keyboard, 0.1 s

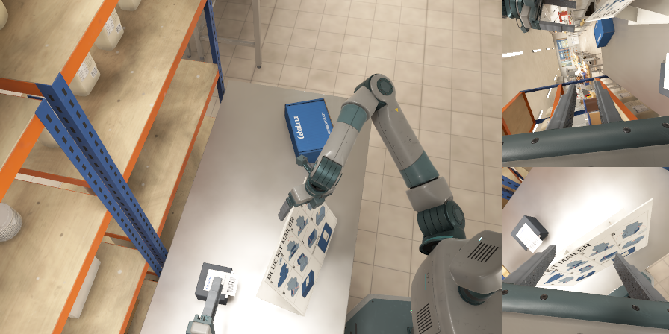R 89 1304 616, -26 97 3, 88 22 42, 112. L -159 1282 370, 22 15 96, -4 99 -14, 34. Base. Camera 1626, -4 86 51, 100 5 0

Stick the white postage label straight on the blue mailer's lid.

L> d1 f27 s1
